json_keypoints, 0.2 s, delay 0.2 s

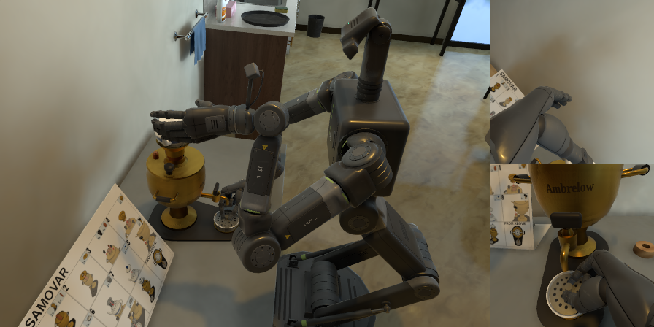R 390 92 46, 11 63 -77, 99 -17 1, 3, tips 15 33 124, 16 58 126, 7 45 64, -10 41 58, -22 42 52. L 491 244 515, 73 -64 -24, -66 -75 0, 96, tips 15 12 123, 21 -106 124, 4 -106 125, -13 -107 122, -28 -104 102. Base. Camera 274 960 921, 6 -80 -60, -99 -12 6
{"right": {"points": [376.9, 16.4, 138.4, 379.0, 94.0, 46.2, 401.7, 90.1, 46.3], "thumb": [15.4, 33.3, 124.5], "index": [15.8, 57.8, 125.7], "middle": [6.6, 44.9, 64.4], "ring": [-10.3, 41.4, 57.6], "little": [-21.5, 41.6, 51.9]}, "left": {"points": [403.4, 320.1, 543.3, 453.2, 199.9, 514.5, 529.5, 287.3, 515.1], "thumb": [15.1, 12.0, 123.1], "index": [21.1, -105.7, 124.2], "middle": [4.0, -106.2, 125.3], "ring": [-12.6, -106.9, 121.5], "little": [-28.1, -104.4, 102.2]}, "base": [0.0, 0.0, 0.000]}

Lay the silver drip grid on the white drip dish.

{"right": {"points": [377.7, 17.0, 137.4, 379.0, 94.6, 45.1, 403.3, 90.4, 45.2], "thumb": [15.6, 32.2, 124.5], "index": [15.9, 58.7, 125.7], "middle": [6.5, 44.3, 64.9], "ring": [-10.3, 40.5, 57.6], "little": [-20.7, 40.7, 52.3]}, "left": {"points": [403.5, 320.0, 543.3, 453.3, 199.8, 514.5, 529.5, 287.2, 515.1]}}
